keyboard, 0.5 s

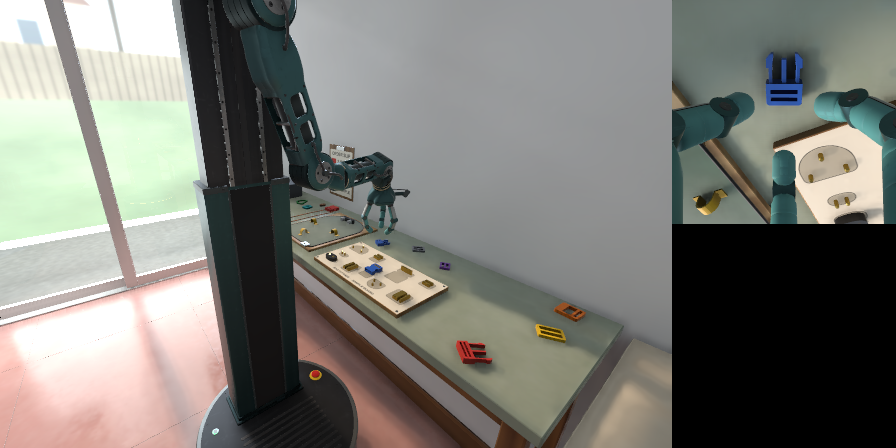R 155 398 990, 0 100 0, -30 0 -95, 48, tips 0 -32 152, 28 16 152, -28 16 153. Base. Camera 463, 0 36 93, 100 0 0

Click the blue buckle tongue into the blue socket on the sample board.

> d1 f38
